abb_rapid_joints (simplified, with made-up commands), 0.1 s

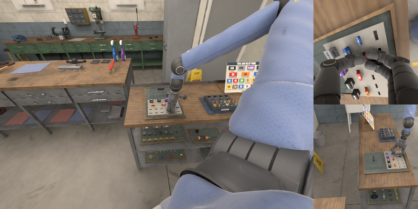R joints -27 119 6 129 -54 -7 14, 564 -536 33, 18 -12 -98, -56 80 -21, 0, tips 0 -12 158, 15 9 159, -15 8 159. Torso joints 647. Base. Head -37 40. Camera 122 -60 612, 61 -46 -65, -61 -80 0
MoveAbsJ [-27.3,119.5,6.2,129.3,-54.2,-7.2,14.5], v10, fine, tool0;
g_MoveTo 0.0;
Set_thumb [0.0,-12.3,158.2];
Set_index [15.2,8.7,159.5];
Set_middle [-15.2,7.8,159.3];
Set_torso [646.6];
Set_base [0.0,0.0,0.0];
Set_head [-37.3,40.1];

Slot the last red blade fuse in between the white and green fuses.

g_MoveTo 0.2;
Set_thumb [0.0,-11.0,157.0];
Set_index [15.2,7.8,159.3];
Set_middle [-15.2,7.2,159.1];
Set_head [-37.1,40.1];
